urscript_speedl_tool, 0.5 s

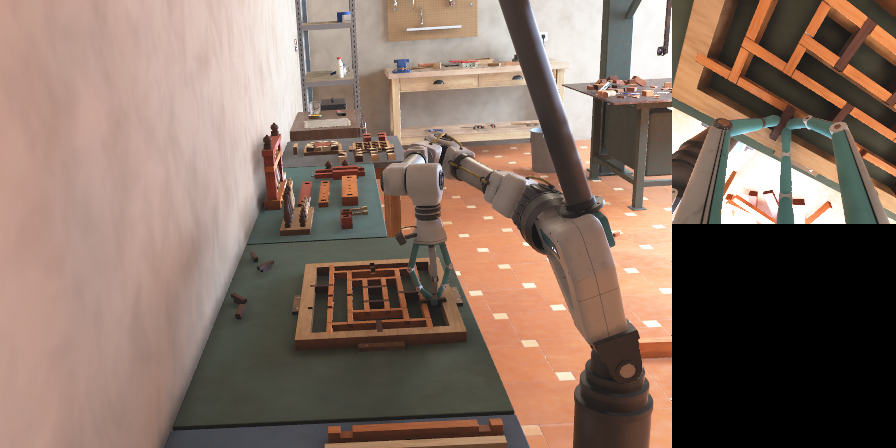R 192 679 1549, 3 100 -4, 0 4 100, 6, tips 0 -13 198, 4 6 196, -4 6 196. Base. Camera 710, -2 29 96, 100 6 0

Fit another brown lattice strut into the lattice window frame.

speedl(in_tool([-0.002, 0.000, 0.010, 0.00, 0.04, 0.04]), a=5)
rq_move(228)
set_thumb([0.000, 0.000, 0.000])
set_index([0.000, 0.000, 0.000])
set_middle([0.000, 0.000, 0.000])
set_base([0.000, 0.000, 0.000])
